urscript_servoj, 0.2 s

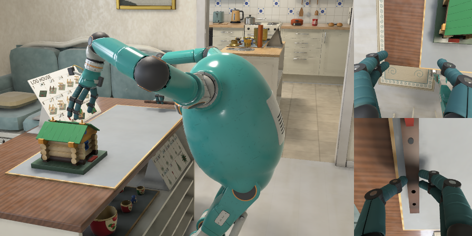R joints 56 90 -44 75 95 -82 -93, 469 -569 66, 0 0 -100, -7 100 0, 19, tips 0 -19 145, 12 18 147, -12 18 147. L joints 82 114 -40 125 -77 89 -50, 395 397 285, 29 13 -95, 3 -99 -12, 93, tips 0 56 146, 12 -55 147, -12 -54 147. Torso joints 436. Base. Camera -301 1532 669, 29 -91 -30, -95 -30 -1
servoj([0.9792, 1.5731, -0.7627, 1.3124, 1.6540, -1.4273, -1.6318]) # right
rq_move(216) # right
set_thumb([0.000, -0.019, 0.145]) # right
set_index([0.012, 0.018, 0.147]) # right
set_middle([-0.012, 0.018, 0.147]) # right
servoj([1.4315, 1.9859, -0.7010, 2.1790, -1.3398, 1.5558, -0.8731]) # left
rq_move(66) # left
set_thumb([0.000, 0.056, 0.146]) # left
set_index([0.012, -0.055, 0.147]) # left
set_middle([-0.012, -0.054, 0.147]) # left
set_torso([0.436])
set_base([0.000, 0.000, 0.0000])

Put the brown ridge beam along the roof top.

servoj([0.9374, 1.6518, -0.7402, 1.4302, 1.7015, -1.4166, -1.5765]) # right
rq_move(247) # right
set_thumb([0.000, -0.007, 0.142]) # right
set_index([0.012, 0.009, 0.144]) # right
set_middle([-0.012, 0.009, 0.144]) # right
servoj([1.4313, 1.9829, -0.7004, 2.1777, -1.3414, 1.5576, -0.8721]) # left
rq_move(65) # left
set_thumb([0.000, 0.057, 0.146]) # left
set_middle([-0.012, -0.055, 0.147]) # left
set_base([0.000, 0.000, -0.0002])
